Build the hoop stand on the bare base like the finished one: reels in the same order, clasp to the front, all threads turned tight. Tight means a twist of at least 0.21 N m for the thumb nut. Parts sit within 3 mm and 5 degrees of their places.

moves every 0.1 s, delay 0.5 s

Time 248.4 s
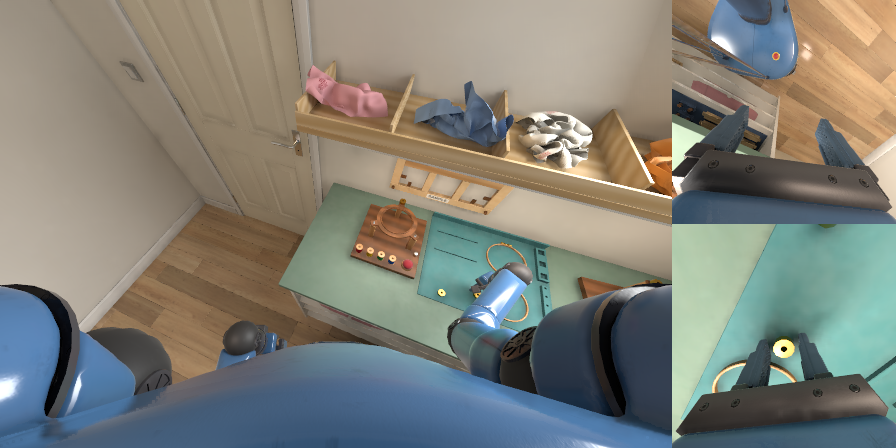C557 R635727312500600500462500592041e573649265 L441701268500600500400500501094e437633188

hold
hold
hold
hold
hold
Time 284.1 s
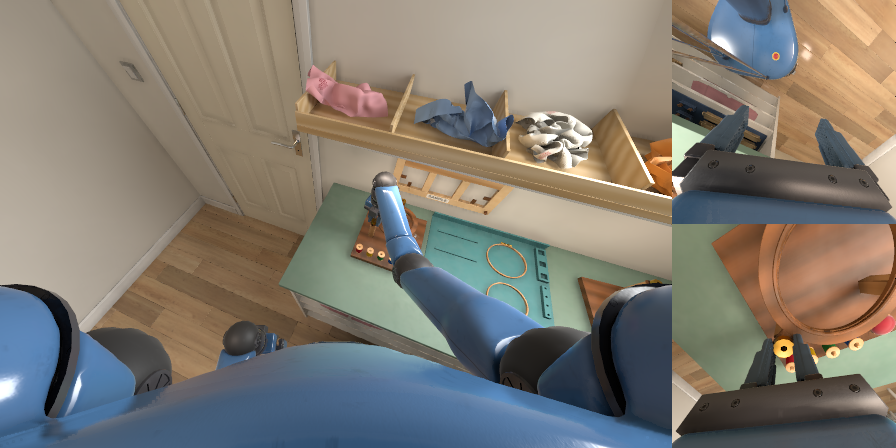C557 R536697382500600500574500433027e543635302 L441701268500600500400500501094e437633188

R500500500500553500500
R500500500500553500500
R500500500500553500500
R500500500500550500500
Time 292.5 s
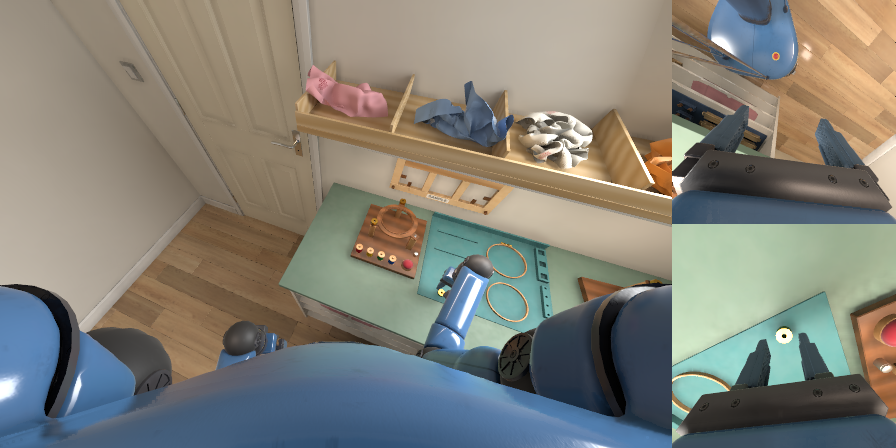C557 R600716314500600500421500561041e552654251 L441701268500600500400500501094e437633188

R501516501
R501519501
R500518500
R500515500
R500511500
R500506500
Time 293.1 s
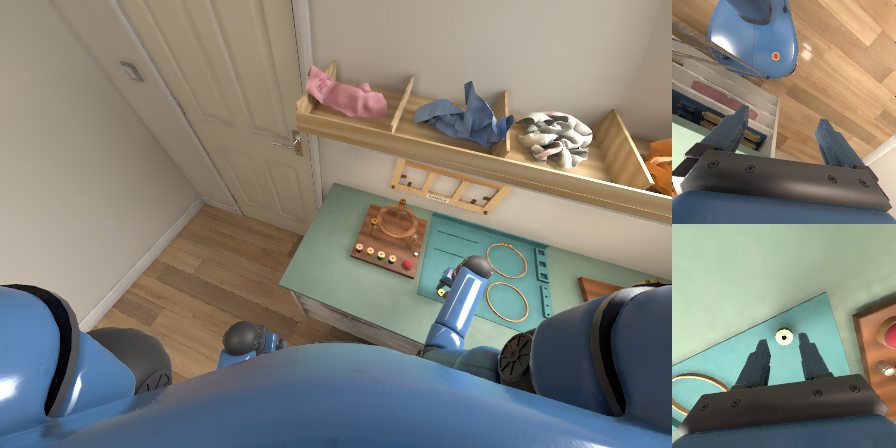C557 R600718314500600500421500561041e552654251 L441701268500600500400500501094e437633188

hold
hold
R500499500500500500476
hold
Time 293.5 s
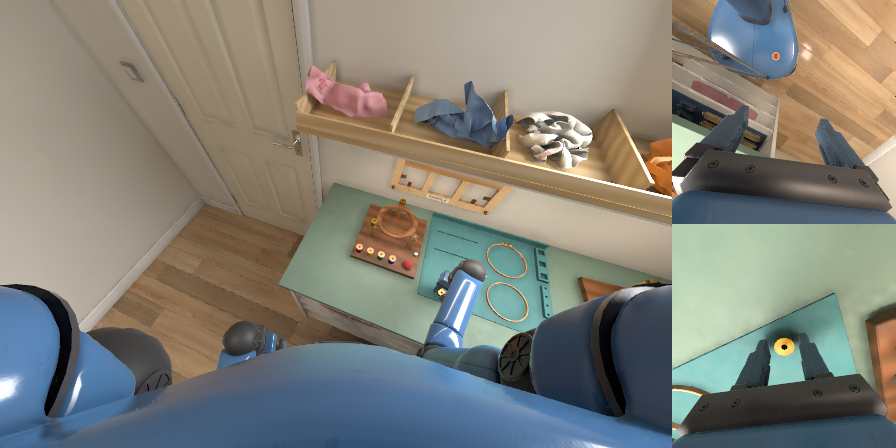C557 R600726315500600500421500561041e552654252 L441701268500600500400500501094e437633188

hold
R500500500
hold
hold
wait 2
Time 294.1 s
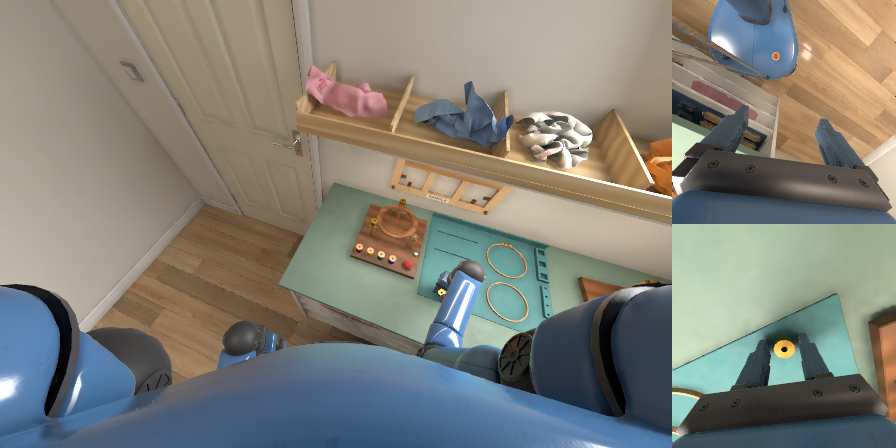C557 R600727315500600500421500561036e552654252 L441701268500600500400500501094e437633188

R498491503500497500500
R497481507500493500500
R495477511500488500500
R493477515500484500500
R491479517500482500500
R491481517500482500500
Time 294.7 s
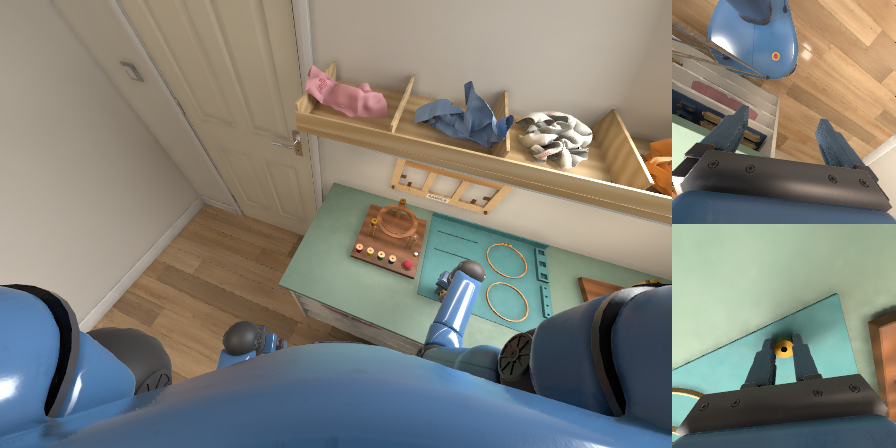C557 R600726315500600500420500560026e552654252 L441701268500600500400500501094e437633188

R492482517500482500500
R492482517500482500500
R492483517500482500500
R492484517500482501500
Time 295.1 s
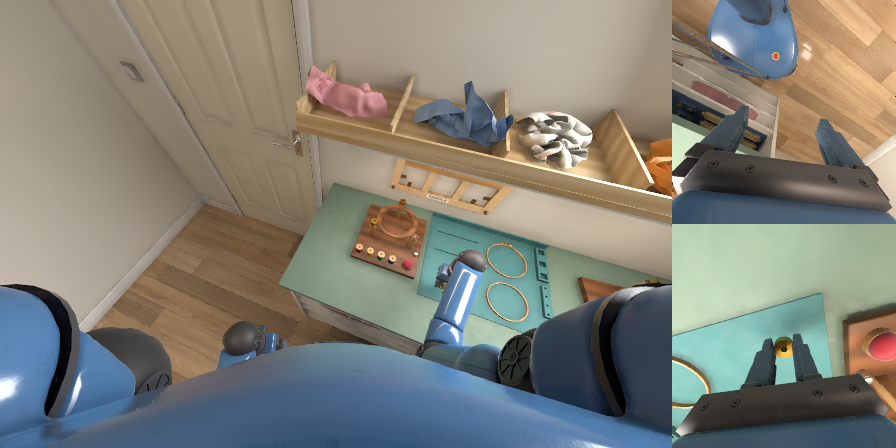C557 R597717320500600500410500543026e553654253 L441701268500600500400500501094e437633188

R492485517500482501500
R491486517500482500500
R491487517500482500500
R492487517500483500500
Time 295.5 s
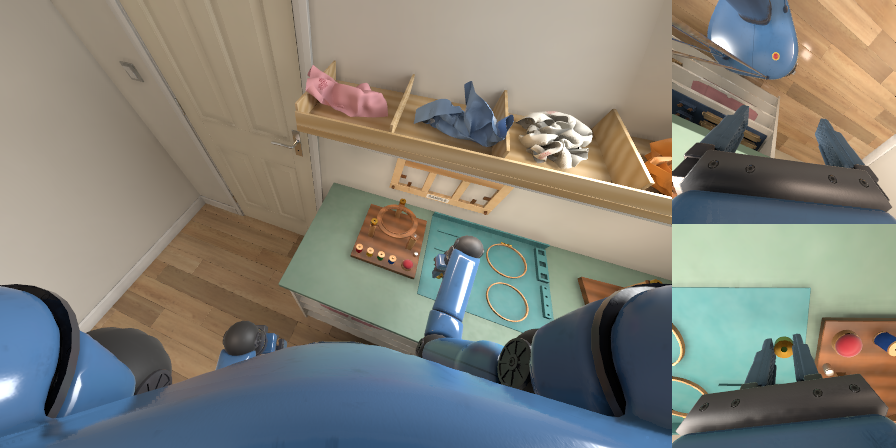C557 R594709328500600500401500517026e554654257 L441701268500600500400500501094e437633188

R492488517500483500500
R492489517500482500500
R492490517500482500500
R491490517500482500500
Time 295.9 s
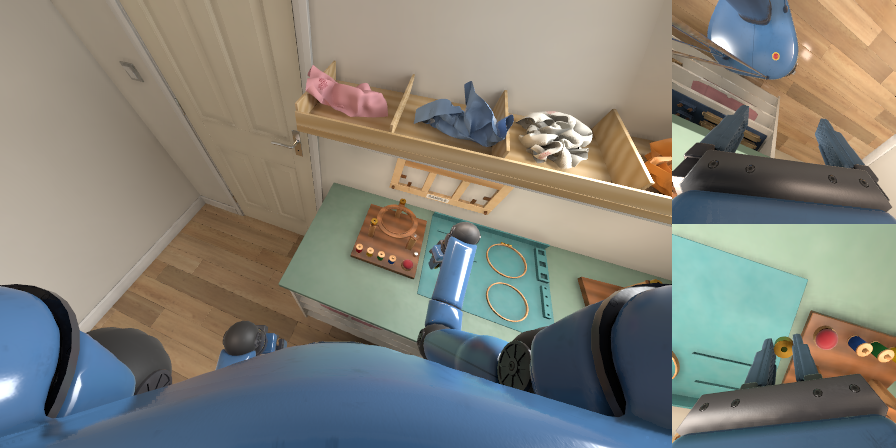C557 R590702335500600500401500489026e556653263 L441701268500600500400500501094e437633188

R491492517500482500500
R492492517500482500500
R492493517500482501500
R492494517500482501500
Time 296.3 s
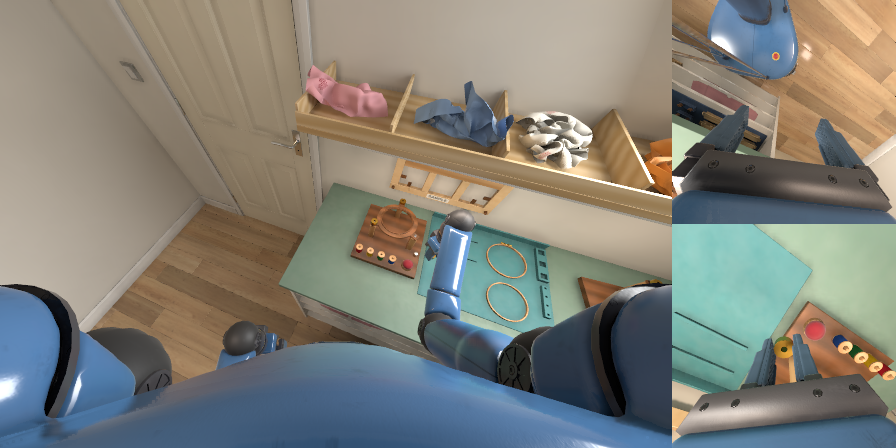C557 R587697343500600500407500462026e557651269 L441701268500600500400500501094e437633188

R492495517500483500500
R492495517501483500500
R492496517501482500500
R492497516500482500500
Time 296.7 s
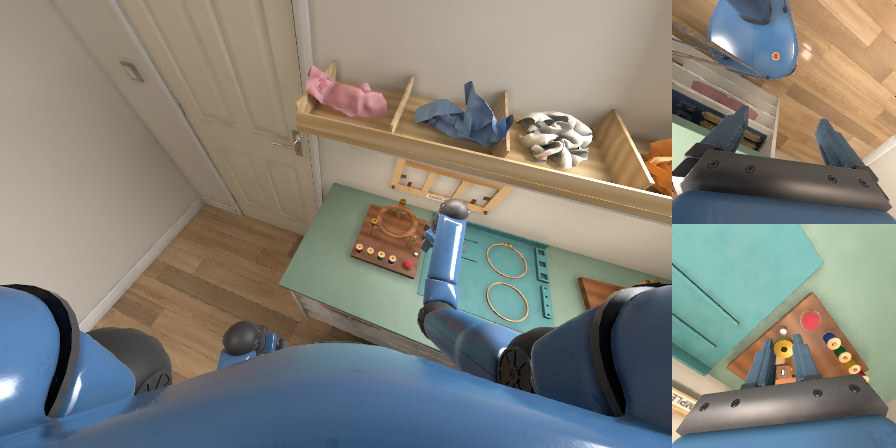C557 R583694351500600500421500438026e558649275 L441701268500600500400500501094e437633188

R493498514500485500500
R494500511500489500500
R497501507500493500500
R499502503500496500500
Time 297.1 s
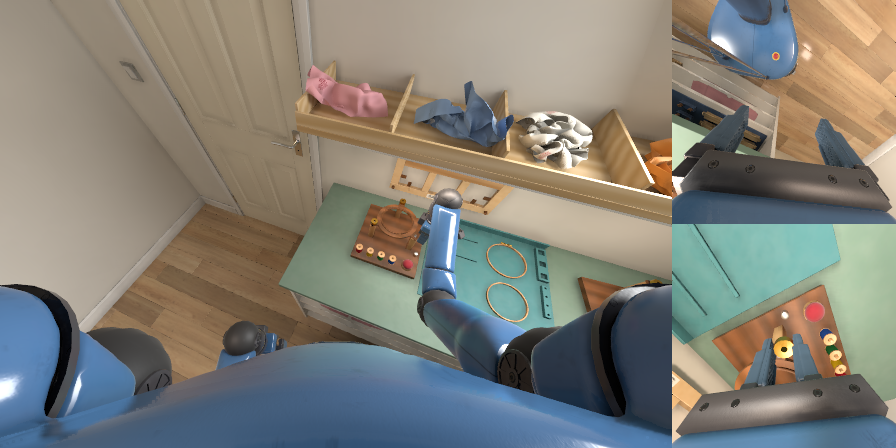C557 R579692358500600500441500419026e558647282 L441701268500600500400500501094e437633188

R499501501
hold
hold
hold
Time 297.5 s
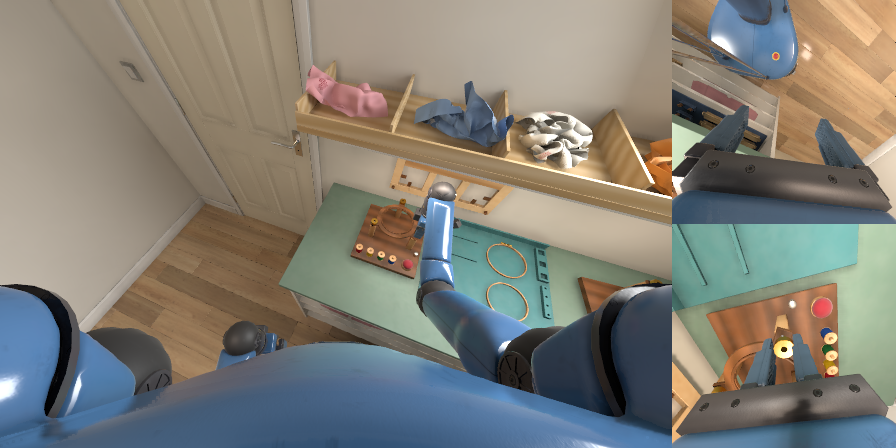C557 R577692364500600499459499409026e558644287 L441701268500600500400500501094e437633188

hold
R500501500
R501503500
R501504500
R500504500
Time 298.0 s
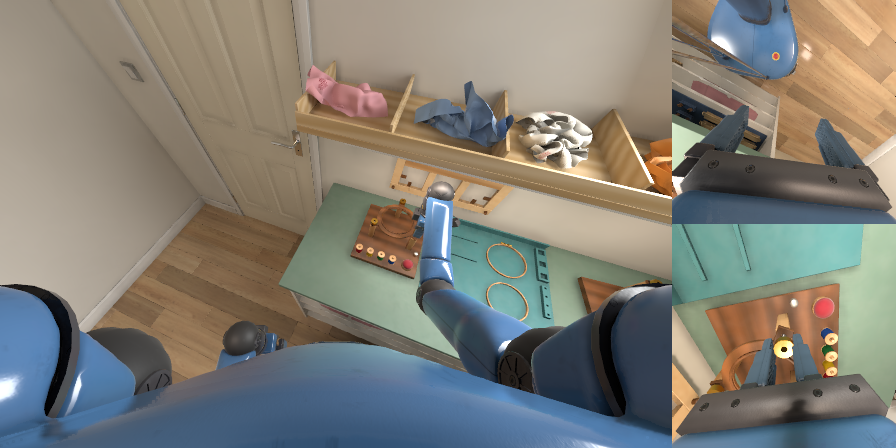C557 R576692365500600499461499408026e558644288 L441701268500600500400500501094e437633188

R500504500
R500504500
R500504500
R500504500
R500503499
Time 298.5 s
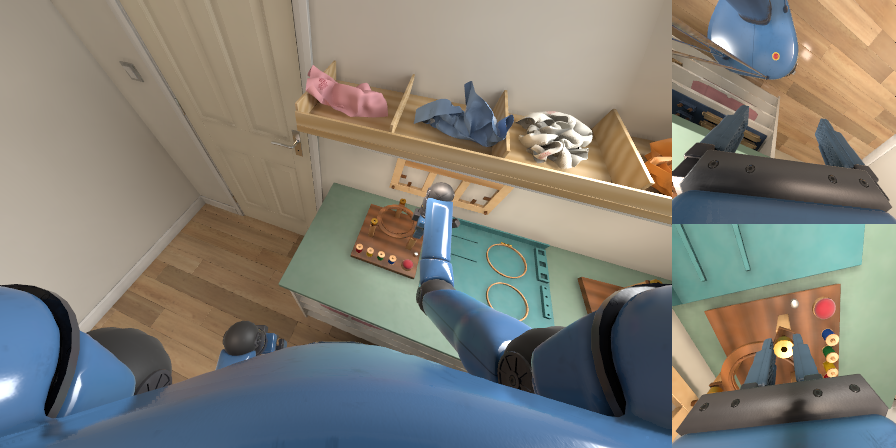C557 R577693365500600499461499408026e558644288 L441701268500600500400500501094e437633188

hold
hold
R500501500
hold
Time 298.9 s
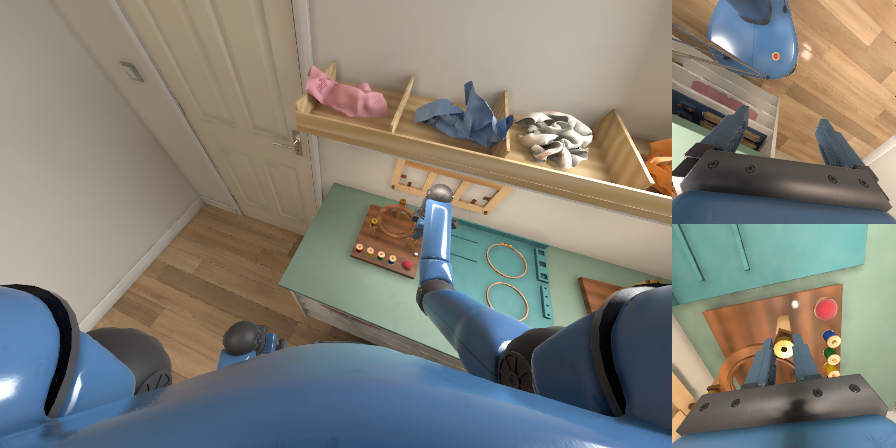C557 R577695365500600499461499408026e558644288 L441701268500600500400500501094e437633188

R500501500500511500500
R500501500500532500500
R500502500500547500500
R500502500500552500500
R500501500500553500500
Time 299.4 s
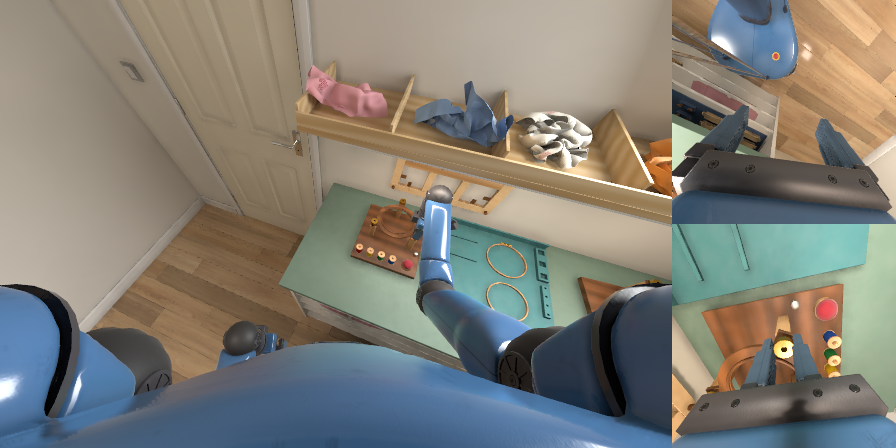C557 R577696365500600500461500408026e558644288 L441701268500600500400500501094e437633189

R500501500500553500500
R500501500500553499500
R501501500500553499500
R501501500500552500500
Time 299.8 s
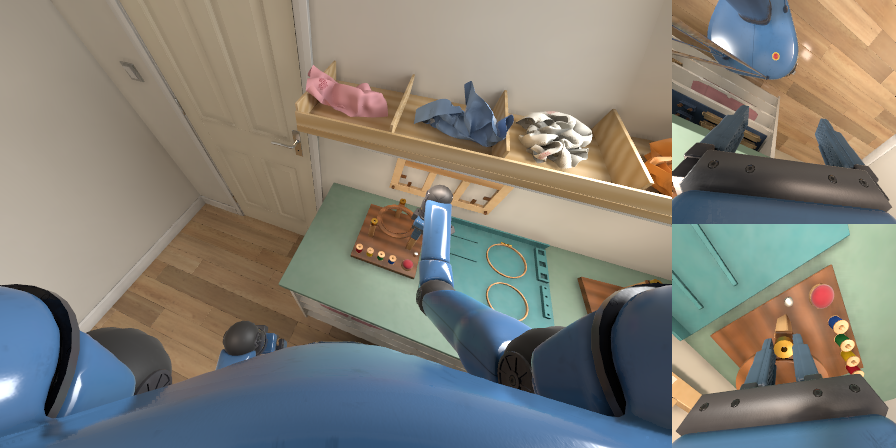C557 R577696365500600500428500431026e558644288 L441701268500600500400500501094e437633189

R501501500500552500500
R501501501500552499500
R501501500500552499500
R501501500500553499500
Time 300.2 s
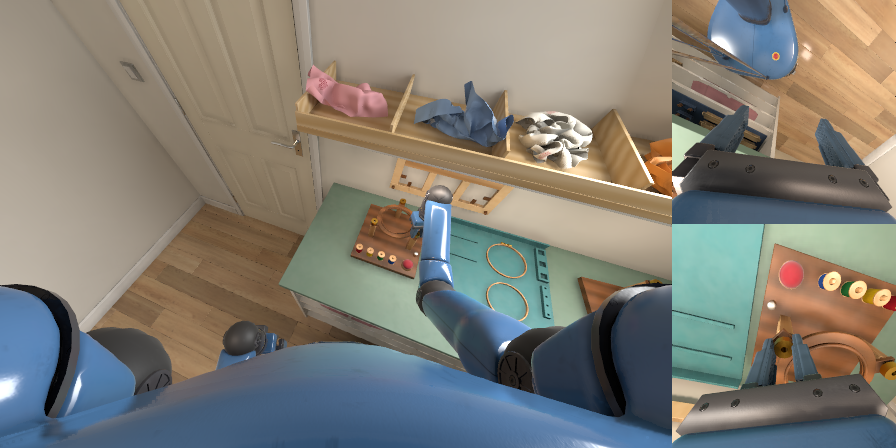C557 R576696365500600500400500504026e558644288 L441701268500600500400500501094e437633188

R501501500500552499500
R501501500499552500500
R501501500500552500500
R501501500500552499500
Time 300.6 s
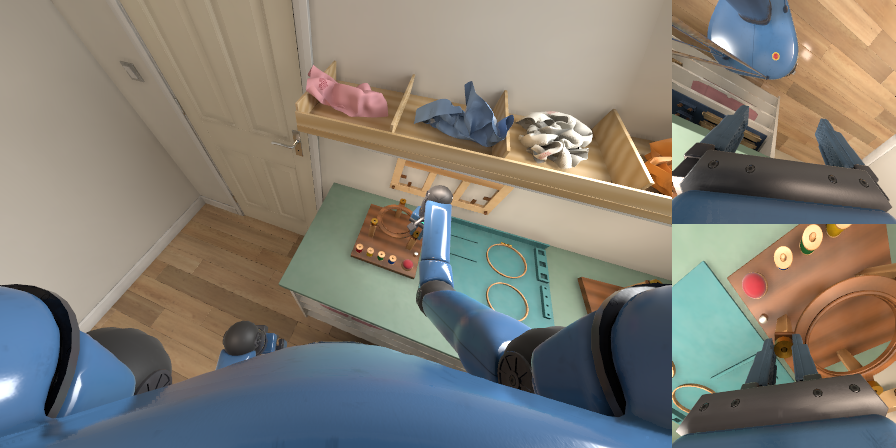C557 R576696365500600500433500574026e558644288 L442701268500600500400500501094e437633188

R501501500500552499500
R501501499500552499500
R501501499500552499500
R501501499500553499500
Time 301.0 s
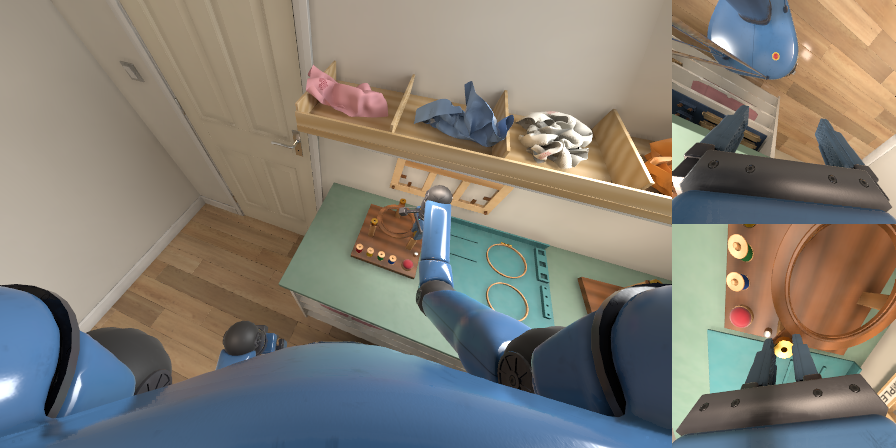C557 R576696365500600500506500600026e558644288 L442701268500600500400500501094e437633188

R501501499500553499500
R501501499500540499500
R501501500500519499500
hold
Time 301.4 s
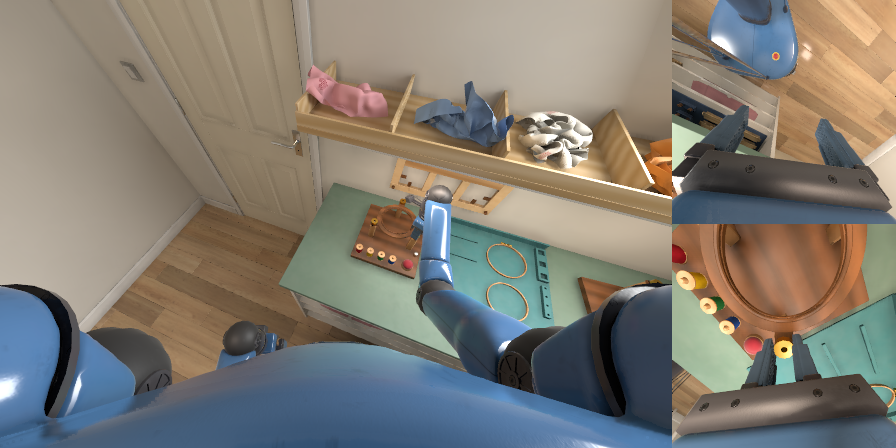C557 R576696365500600500575500566026e558644288 L441701268500600500400500501094e437633188

hold
R500501500500498500511
R500501500500494500500
R500501500500481499500
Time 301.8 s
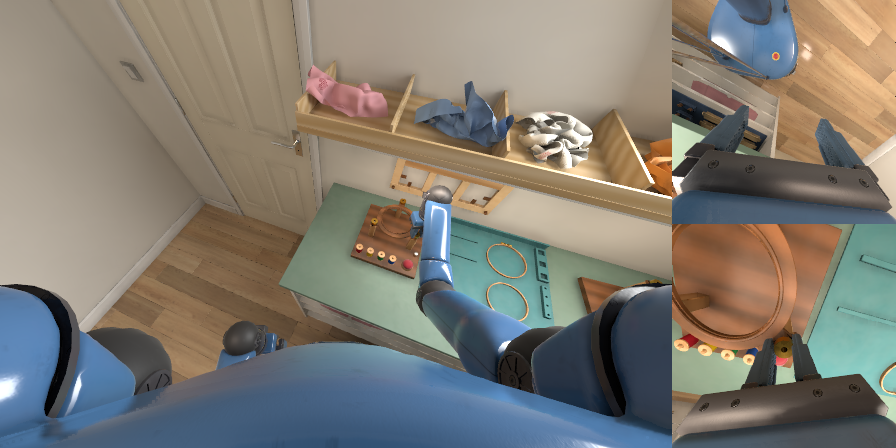C557 R576696365500600500600500500026e558644287 L441701268500600500400500501094e437633188

R500501500500466499500
R499500500500455500500
R500500500500450500500
R500500500500448500500
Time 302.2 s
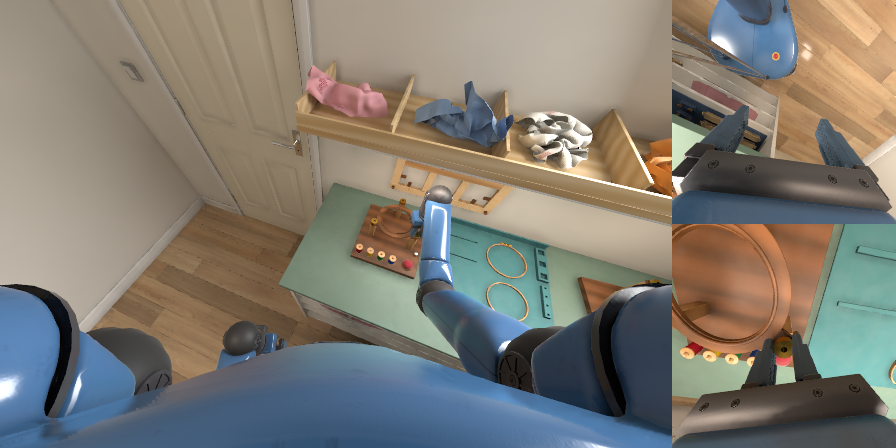C557 R576696365499600500600501496026e558644288 L441701268500600500400500501094e437633188

R500500500500448500500
R500499500500448500500
R500499500500448500500
R500500500500448500500
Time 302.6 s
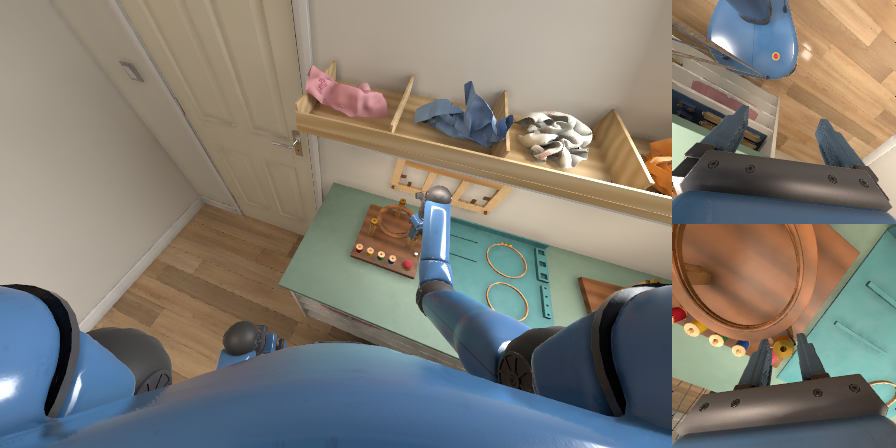C557 R576696365500600500591500541037e558644287 L441701268500600500400500501094e437633188

R500500500500448500500
R500500500499447501500
R500500500499447501500
R500500500500448500500
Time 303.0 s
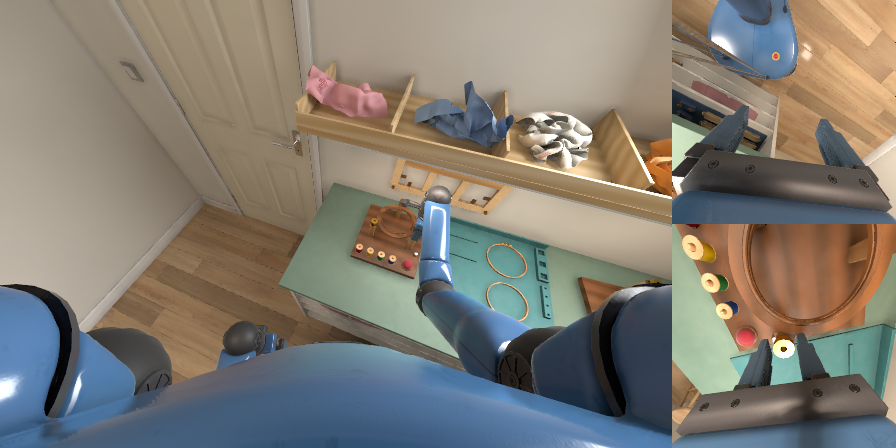C557 R576696365500600500535500594037e558644287 L441701268500600500400500501094e437633188

R500500500500448500500
R500499500500448500500
R500499500500448500500
R500500500500448500500
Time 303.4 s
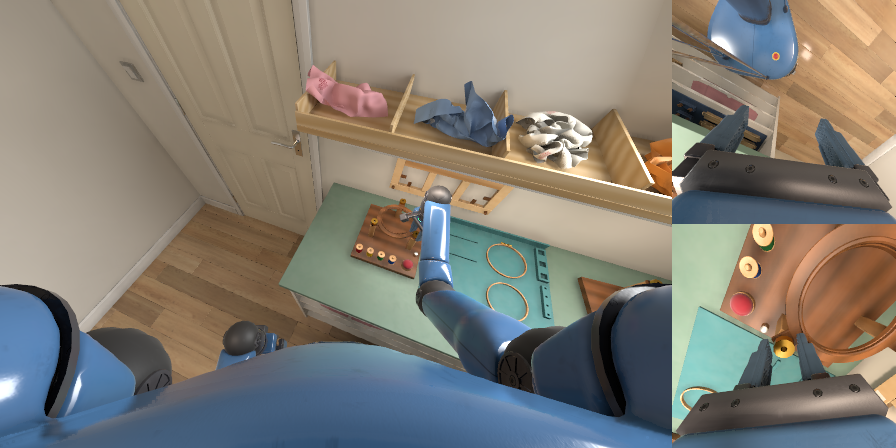C557 R576697365500600499457500590037e558644288 L441701268500600500400500501094e437633188

R500500500500448501500
R500500500500448501500
R500500500500448500500
R500500500500448500500
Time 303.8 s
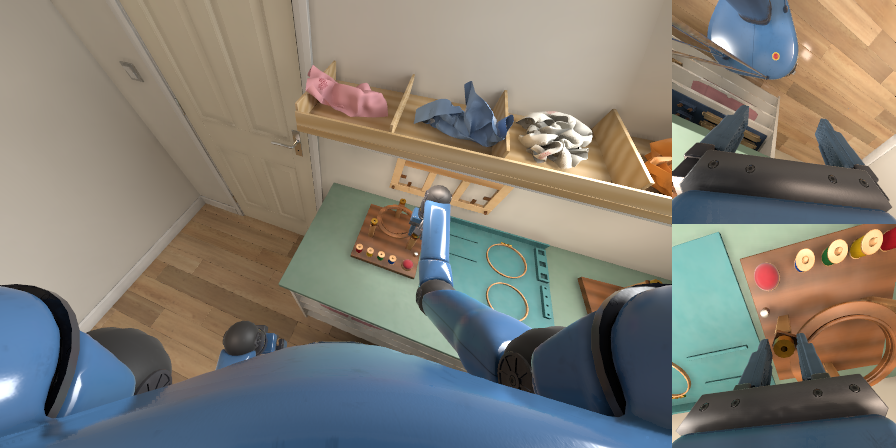C557 R576696365500600499406500533037e558644288 L441701268500600500400500501094e437633188

R500499499500447500500
R500499500500447500500
R500500500500448500500
R500500500500448500500
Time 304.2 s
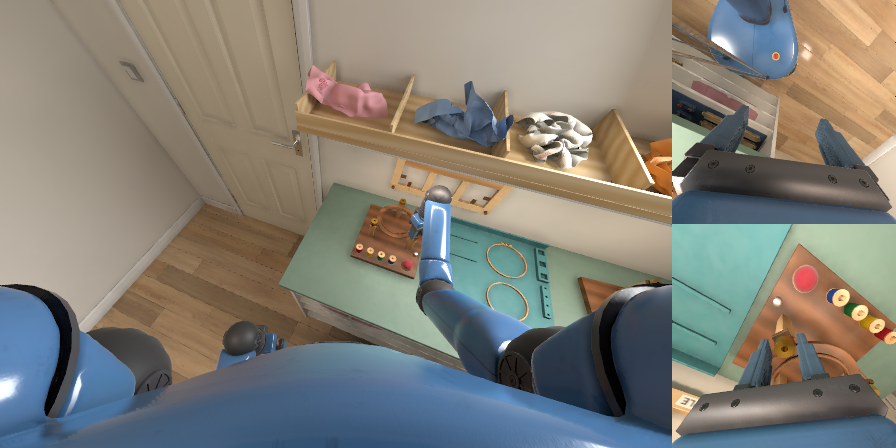C557 R576696365500600500410499456037e558644288 L441701268500600500400500501094e437633188

R500500500500448500500
R500500500500448501500
R500500500500448501500
R500499500500448500500
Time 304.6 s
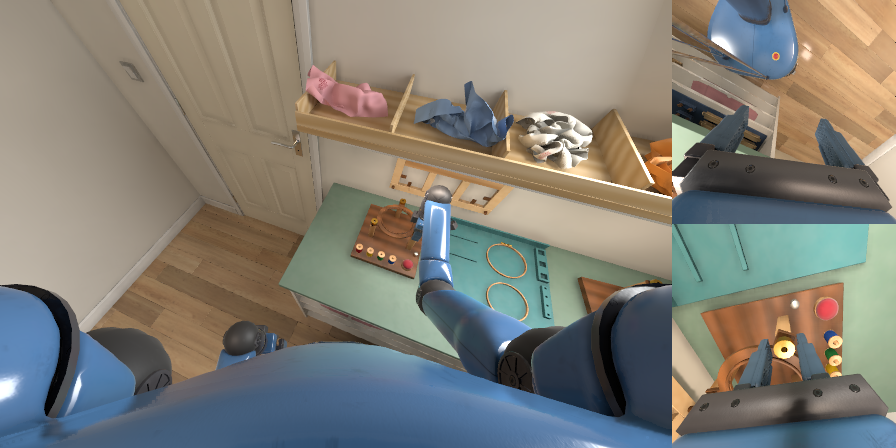C557 R576696365500600499469499405037e558644288 L441701268500600500400500501094e437633188

R500499500500451500500
R500500499500469500500
hold
R500500500
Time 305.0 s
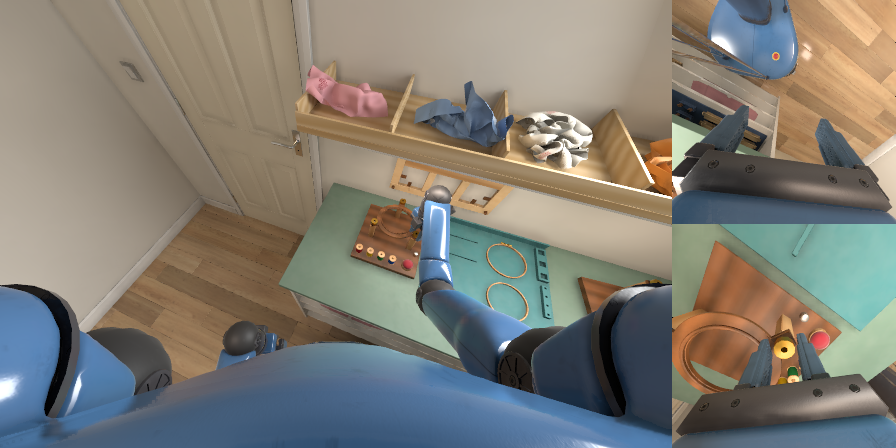C557 R576697365500600499546499411037e558644288 L441701268500600500400500501094e437633188

hold
R500500500500500500481
R500500500500502500500
R500500500500506500500
